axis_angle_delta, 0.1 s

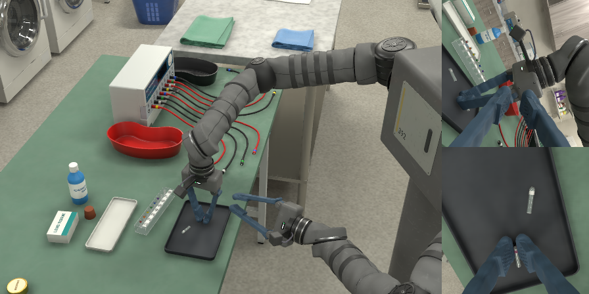R 592 -158 16, 0 0 -100, 79 -62 0, 4. L 524 -57 139, 67 -74 0, -37 -34 86, 13. Camera 819 1003 1130, -19 -78 -60, -97 24 -2

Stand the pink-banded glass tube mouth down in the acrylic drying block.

right position: 0.0 0.0 0.1; rotation: -0.03 0.52 -0.86 0.1; gripper: 0.5
left position: 0.2 -0.1 0.0
